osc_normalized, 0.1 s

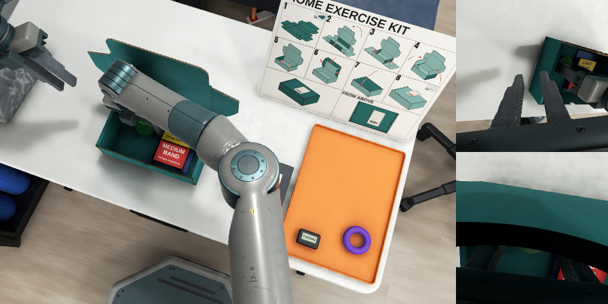R 580 228 759, 0 0 -100, 0 -100 0, 68. L 578 403 901, 0 -42 -91, 42 -82 38, 26. Base. Camera 317 -93 1767, 25 9 -96, 33 -94 0

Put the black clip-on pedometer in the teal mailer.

[0.001, -0.006, 0.141, 0.000, -0.009, 0.000, -0.11, 0.000, 0.000, 0.000, 0.000, 0.000, 0.000, 0.59, 0.000, 0.000, 0.000]
